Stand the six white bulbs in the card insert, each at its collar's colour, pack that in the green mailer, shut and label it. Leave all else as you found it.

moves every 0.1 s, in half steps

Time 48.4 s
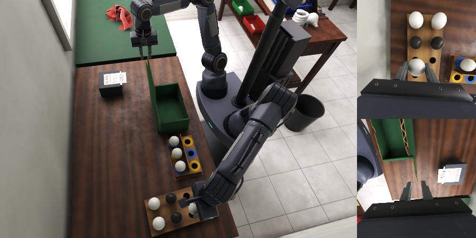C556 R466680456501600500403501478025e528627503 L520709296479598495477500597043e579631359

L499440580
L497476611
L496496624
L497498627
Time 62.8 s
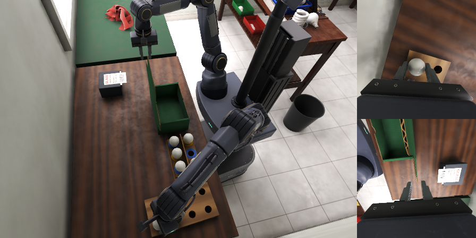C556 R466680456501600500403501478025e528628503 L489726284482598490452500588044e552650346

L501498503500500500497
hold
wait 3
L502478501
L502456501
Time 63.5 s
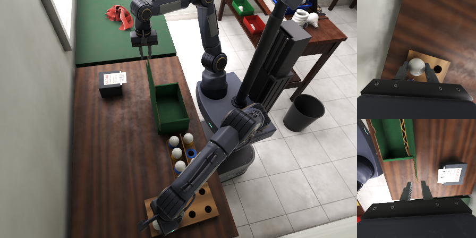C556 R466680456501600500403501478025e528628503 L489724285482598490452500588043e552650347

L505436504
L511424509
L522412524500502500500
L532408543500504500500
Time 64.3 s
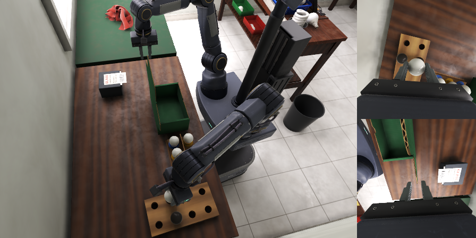C556 R466680456501600500403501478025e528628503 L500701306481598491458500591043e571632360

L548500619503512499500
L548500615500512500500
L547498617500512500500
L548498615501512498500
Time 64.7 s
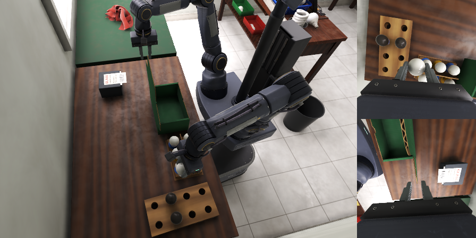C556 R466680456501600500403501478025e528628503 L509701331480598493466500594043e591626366

L548500615503512499500
L544502609503512499500
L539514594501510498500
L528530568501506498500
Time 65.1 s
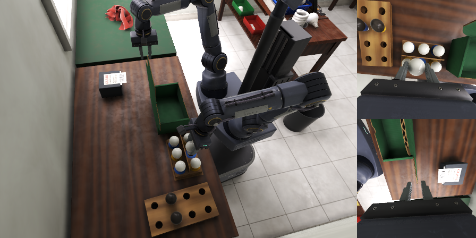C556 R466680456501600500403501478025e528628503 L519702353480598494474500597043e606627367

L515548541502504501500
L508556518502502501500
L504552506
L502536501
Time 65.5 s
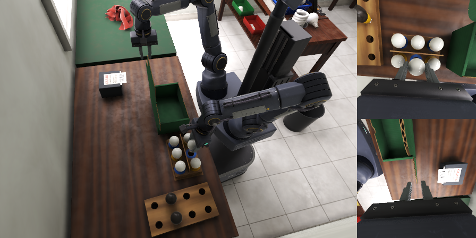C556 R466680456501600500403501478025e528628503 L520713359480598495476500597043e605627367

L503520499
hold
hold
hold
hold
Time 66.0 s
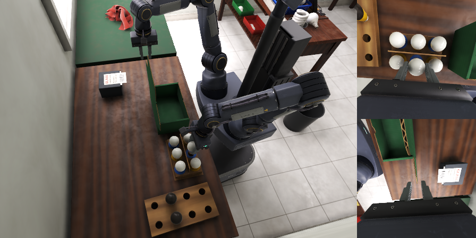C556 R466680456501600500403501478025e528628503 L521716359480598496476499597043e604627367

L502510501
L502524501
L502530501
L501528503
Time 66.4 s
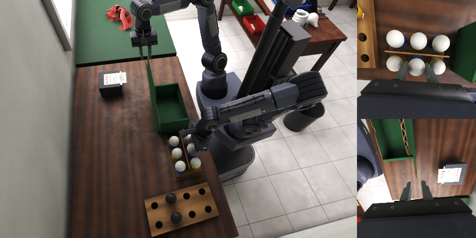C556 R466680456501600500403501478025e528628503 L521721359480598496476499597043e602627367

L502526501
L502522501500500500507
L502514501
hold
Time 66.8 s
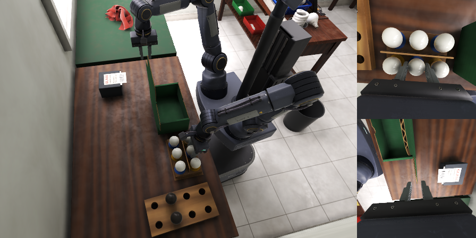C556 R466680456501600500403501478025e528628503 L521725359480598496476499597043e599626367

hold
hold
hold
hold
hold
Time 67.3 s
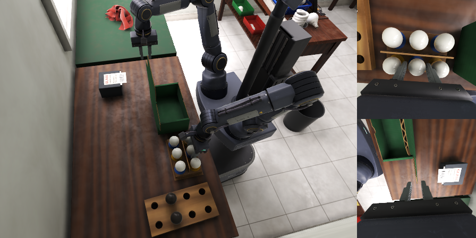C556 R466680456501600500403501478025e528628503 L521725359480598496476499597050e599626367

hold
hold
hold
L502478501
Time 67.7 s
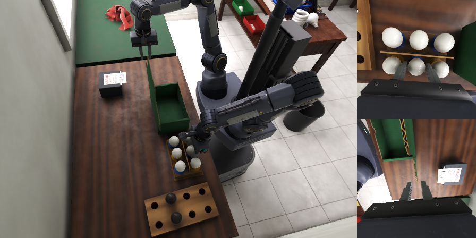C556 R466680456501600500403501478025e528628503 L521725359480598496476499597050e599626367

L502456501500502500500
L501434498498508499500
L499426497497520497492
L496444494498540495500
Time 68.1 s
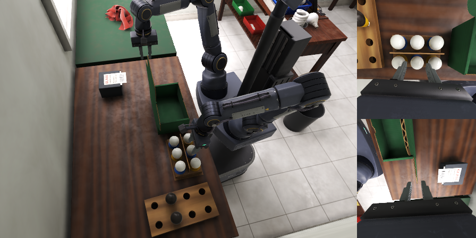C556 R466680456501600500403501478025e528628503 L520711358481598496486501599050e605627367

L491468490496560494486
L490490487495570491500
L493498486493574491485
L493502486493572491500
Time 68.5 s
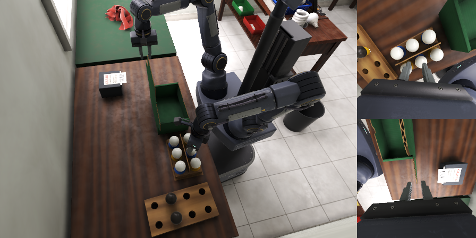C556 R466680456501600500403501478025e528628503 L518709355487599501537504593030e600626367

L493502486494570493494
L493502486495572491500
L493504486493572491494
L493504486493570491500
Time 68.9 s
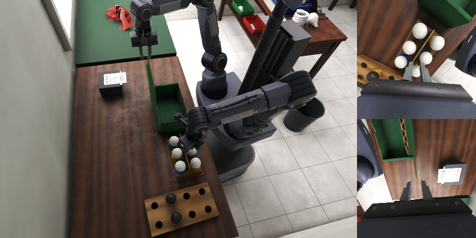C556 R466680456501600500403501478025e528628503 L516710352494600502578503562018e593626367

L493504486494568493497
L494506489496560494500
L496510490496546494500e475498503
L498516495497528497500
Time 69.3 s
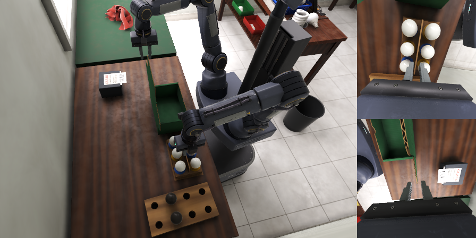C556 R466680456501600500403501478025e528627503 L515712350500600500596500527015e587626367

L501518498498512499500
L503514499500504500500
hold
L502500501
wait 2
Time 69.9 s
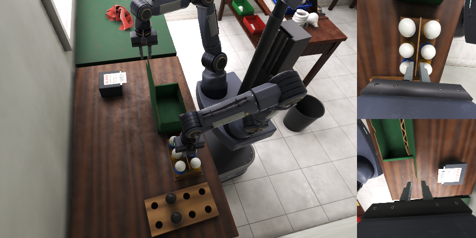C556 R466680456501600500403501478025e528627503 L515714350500600500597500523015e586626367

L502512501
L502526501499498502500
L502536501
L502538501
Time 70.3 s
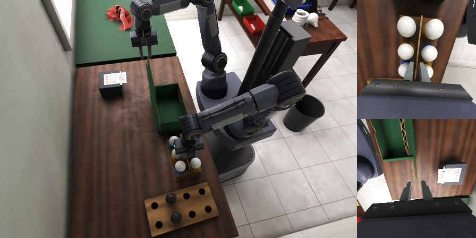C556 R466680456501600500403501478025e528627503 L515719350499600500597501524015e584627366

L502536501
L502528501
L502514501
L502504501
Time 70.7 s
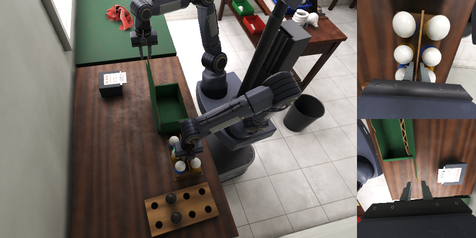C556 R466680456501600500403501478025e528627503 L515725350499600500597501524015e581627366

hold
L502498501500500500485
hold
hold
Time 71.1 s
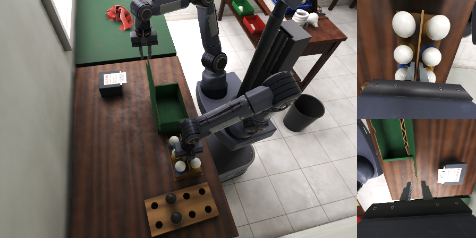C556 R466680456501600500403501478025e528627503 L515725350499600500597501524004e581627366

hold
hold
hold
L502484501
L502466501
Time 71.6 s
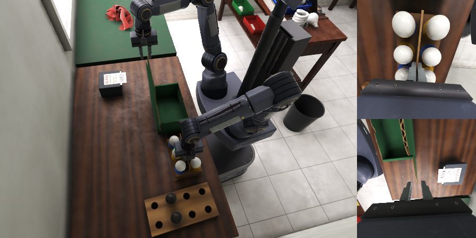C556 R466680456501600500403501478025e528627503 L515723350500600500597501524003e582627366

L502450501
L502442501
L499424502
L498408506
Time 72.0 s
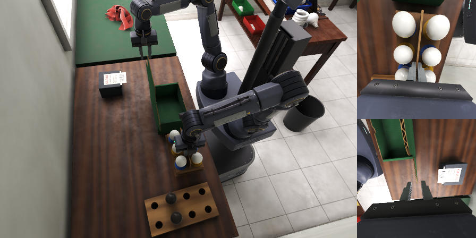C556 R466680456501600500403501478025e528627503 L515709350499600500597501524003e587626367

L496406524
L491416548
L482444575
L478474590
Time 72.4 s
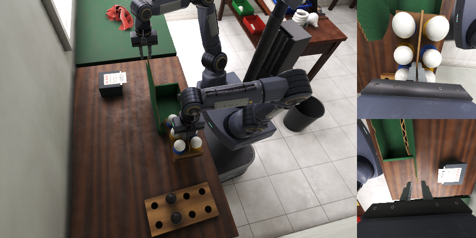C556 R466680456501600500403501478025e528627503 L512695361499600500597501524003e590626368

L476492600
L475498602500502500500
L476500600
L476498600
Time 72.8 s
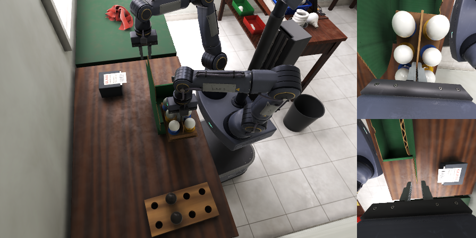C556 R466680456501600500403501478025e528627503 L506695383500600499597501523003e584625371

L476498600e463498532
L476498600
L478498595
L479500582
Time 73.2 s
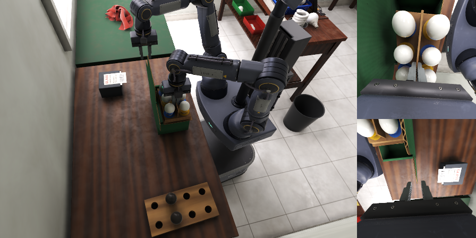C556 R466680456501600500403501478025e528627503 L501695403500600499597501523003e576625378

L479506561
L480512533
L479516513
L484516502
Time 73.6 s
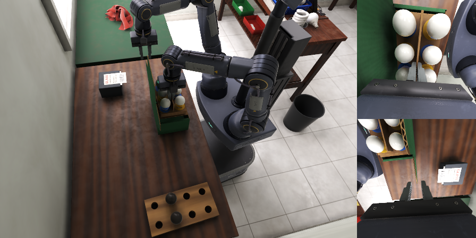C556 R466680456501600500403501478025e528627503 L496698410500600499597501523003e569626383

L492510499
L498502499
L501498498
hold
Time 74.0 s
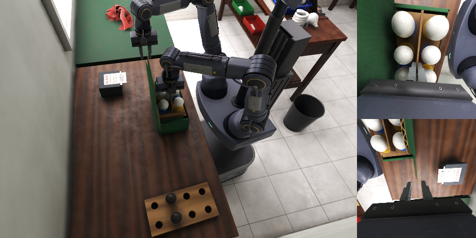C556 R466680456501600500403501478025e528627503 L495699410499600499597501523003e567626383

hold
L503498499502500501500
hold
hold
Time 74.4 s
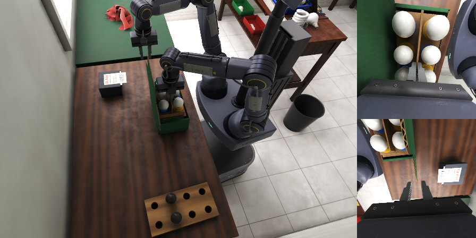C556 R466680456501600500403501478025e528627503 L495699410499600500597501523003e568626383

L504510502
L504524500500502500500
L504542500
L503554499
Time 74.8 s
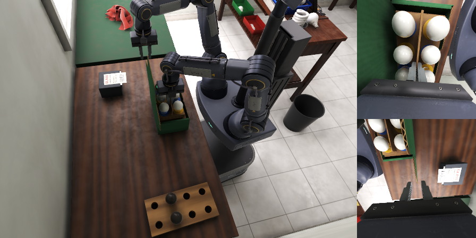C556 R466680456501600500403501478025e528627503 L495706410499600500597501522003e567627383

L502564501
L502564501
L503560499
L503550499
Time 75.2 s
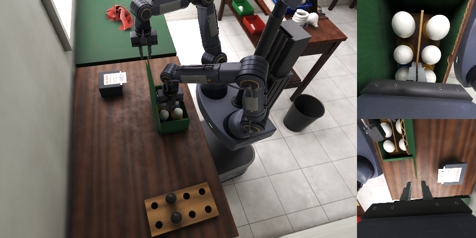C556 R466680456501600500403501478025e528627503 L495720410500600500597500523003e562628383

L503536499
L502526501500500500510
L502512501
L502502501
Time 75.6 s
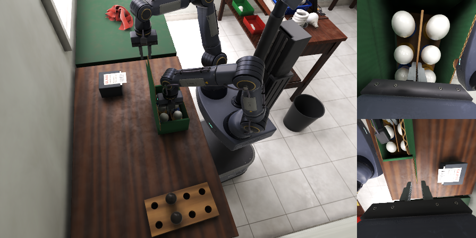C556 R466680456501600500403501478025e528627503 L495724410500600500597500523003e560629384

hold
hold
hold
hold
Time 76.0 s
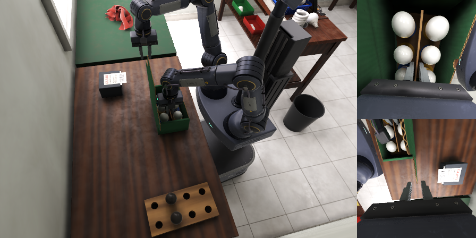C556 R466680456501600500403501478025e528627503 L495725410500600500597500523013e560629384

hold
hold
hold
hold
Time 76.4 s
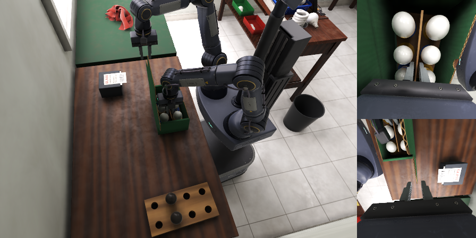C556 R466680456501600500403501478025e528627503 L495725410500600500597500523013e560629384

L503478499
L503456499
L504440500
L510432502
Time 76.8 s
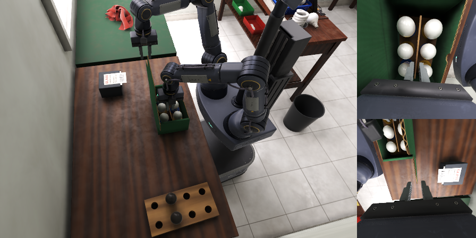C556 R466680456501600500403501478025e528627503 L496715410499600500597501523013e563628383

L523418503
L532404502e550484495
L522392494500498500500
L503384482
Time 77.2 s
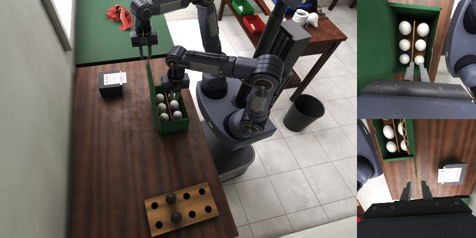C556 R466680456501600500403501478025e528627503 L500694409499600500597501523013e572625381

L491382464
L483392447500498500505
L475430420
L466464395500498500509
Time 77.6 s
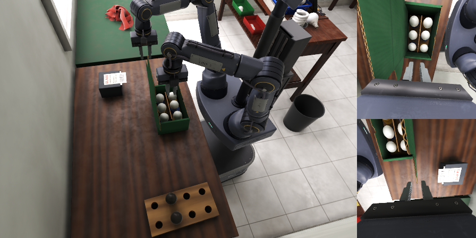C556 R466680456501600500403501478025e528627503 L495675396499600500597501524021e573625379

L462498387
L463516391
L469520407
L479518426500498500500
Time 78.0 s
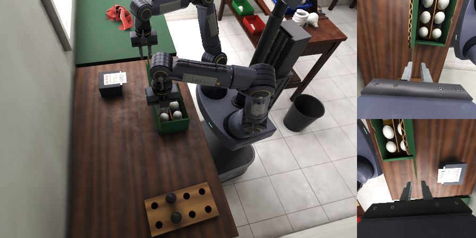C556 R466680456501600500403501478025e528627503 L488677374499600501597500525022e567628375

L489516459
L495516481500500500503
L498510495
L501504498
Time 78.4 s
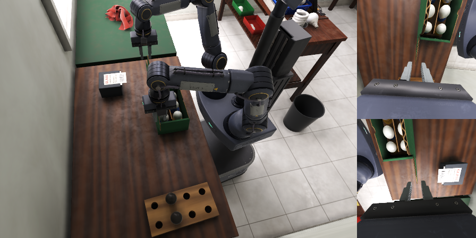C556 R466680456501600500403501478025e528627503 L486680370500600501597500525025e565629373

hold
hold
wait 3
R502512501 L501512503497500501500
R502528501499498502495 L499526502497502501495
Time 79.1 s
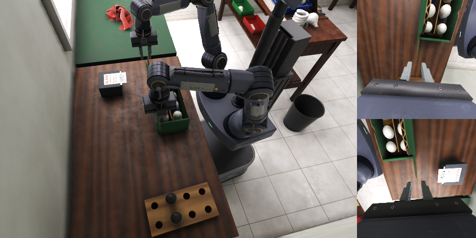C556 R466681456501600500403501478025e528627503 L487681370499600500597501525025e565629373

R502538501 L500536500
R502540501500500500485 L501540498500500500485
R502538501 L502538501
R502532501500502500484 L504532502500500500484
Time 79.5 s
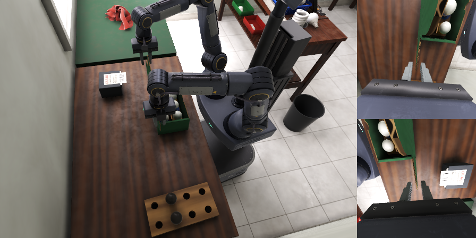C556 R466690456500600500403500477025e528627504 L486690370499600500597501525013e565629373

R508520501500506500500 L508520501500494500500
R512508503500516500478 L512508503500484500492
R523502503500534500500 L521502507500466500500
R532500502500550500500 L530500512500450500500
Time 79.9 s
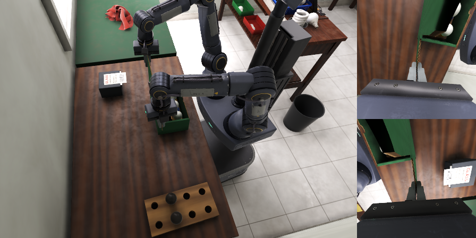C556 R468693457500600500401500490002e530627505 L488692371499600500593501537002e567628373

R539500499500558500500 L534500518500440500500
R542500493500564500500 L534500523500438500500
R541500489500566500500 L532500528500434500500
R539500484501566498500 L528500531499434497500e520492519
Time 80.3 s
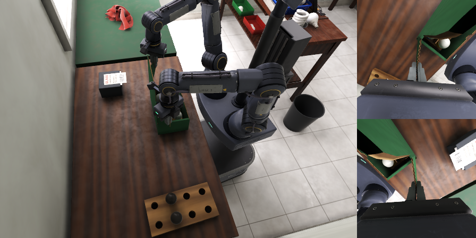C556 R476693456499600500406499535002e535626507 L495693376499600499567501574002e574626374

R539500479501566498500 L525500534499436497500
R536500476501564498500 L521500537498436499500
R533502473500562500500 L517502537500436500500
R531502472499560502500 L514502538499438502500
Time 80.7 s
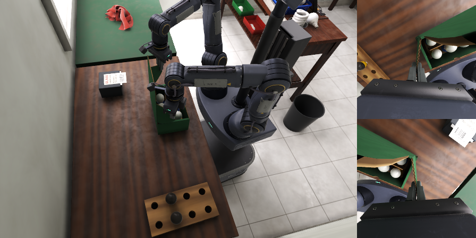C556 R483693451499600500433499574002e537626508 L499693383499600499526501597002e578625377

R529506471498558506500 L513506538500442506500
R527508472495552511500 L511508535499448513500
R527512477492546514500 L513512531499454517500
R525516480490540520500 L513516527500460522500
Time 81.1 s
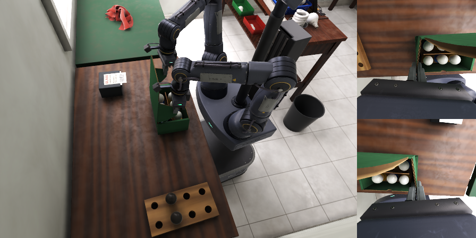C556 R489694445490600498467499594002e539626510 L502694391491600497486502599002e583624378

R523520486490528524500 L515520521497472527500
R522524494490518528500 L518524514496482531500
R520528499490508530500 L518528508493490532500
R518530503491504533500 L517530505493496534500
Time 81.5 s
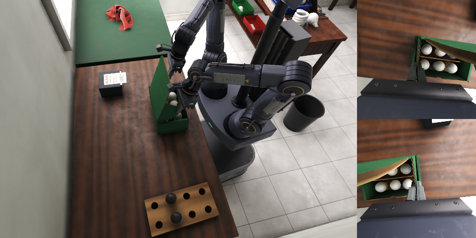C556 R493699443469595493481501598002e545627516 L505699394469595492472499596002e594624374

R517532505492502536500 L516532502492498536500
R516532504492500536500 L514532502490500535500
R511530505493500532500 L513530501491500531500
R508526506496498526500 L509524499492500525500
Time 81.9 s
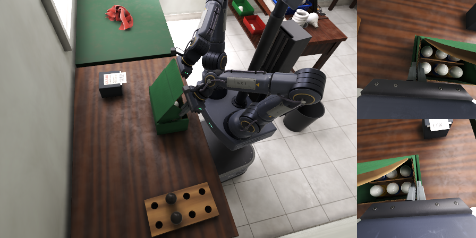C556 R496706444446583487480502598002e549629521 L507706395446583486473498596002e602626369

R505518504499498519500 L507518499493502517500
R503512503499498513500 L505510498495502511516
L503504499
hold
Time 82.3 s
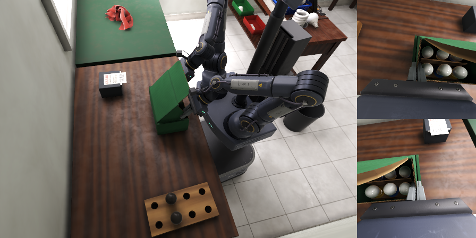C556 R496709445438577485478501598002e549629521 L508709394438577485475499597007e603626368

R502500501
hold
hold
L514484504
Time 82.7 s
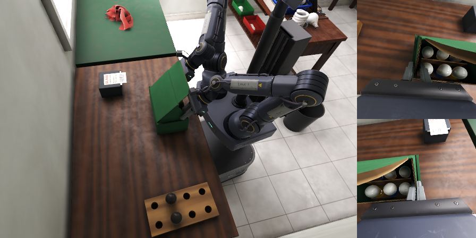C556 R496709445438577485478501598002e549629521 L508709394438577485474499597018e603626368

L526468506
L536456508
L537454505498502499511
L530460491493512497500
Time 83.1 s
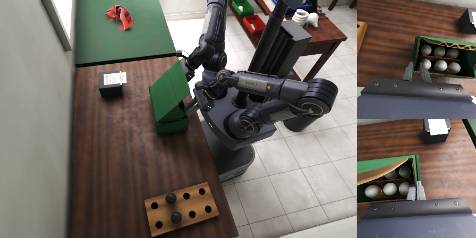C556 R496709445438577485478501598002e549629521 L515701396438577485475499597018e611630361

L517470470488524493535
L513466447479538487500e541536454
L514458434473550482536e538542449
L505458441469562481500e522528463
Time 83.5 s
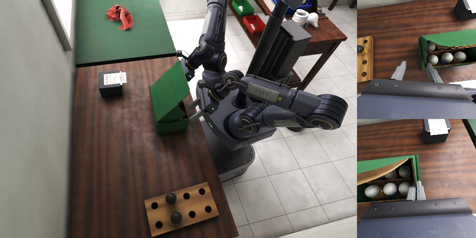C556 R496709445438577485478501598002e549629521 L518693386441580490501514599062e619638352

L492464458465566479519e496506488
L478470474463568478500
L470476488462568478511
L463478495463570478500
